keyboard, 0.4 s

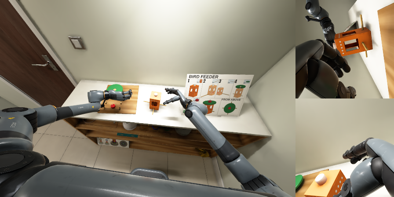R 125 547 453, -87 42 24, 23 -8 97, 96, tips 17 -9 123, 29 102 125, 6 103 124, -18 103 121. L -149 584 511, 53 40 75, -85 18 50, 29, tips 17 -24 124, 26 -69 125, 6 -70 125, -15 -70 121. Head 7 52. Camera 692, 0 78 62, 100 0 0

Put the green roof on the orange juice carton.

R> a11 f3 w14 k3 q1 j3 L> a19 r3 w2 k7 q11 l9
